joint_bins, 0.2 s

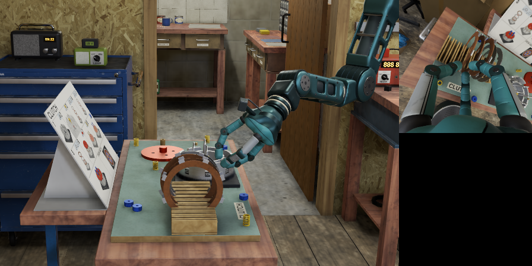R joints -44 20 85 12 -48 110, 534 365 168, 70 5 -71, 7 -100 0, 16, tips 0 -17 153, 14 8 152, -14 8 153. Torso joints 836. Base. Camera 582 1654 597, 1 -96 -27, -100 -2 2

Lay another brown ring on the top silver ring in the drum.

129 129 124 130 130 125 29 128 128 128 128 128 128 128 128 128 128 128 128 128
